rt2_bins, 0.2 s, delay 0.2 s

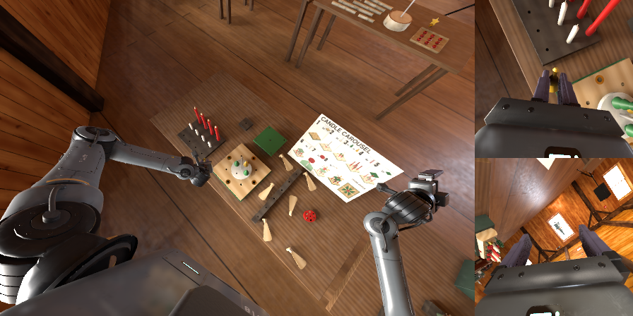R 620 -486 397, 73 -61 -31, 68 56 48, 94. L 373 332 90, 47 39 -80, 65 -76 1, 20. Base. Head 30 69. Camera 208 28 918, 31 18 -93, 50 -87 0

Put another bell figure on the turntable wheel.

0 128 128 128 128 128 128 0 128 128 128 128 128 128 217 128 128 128 128 128
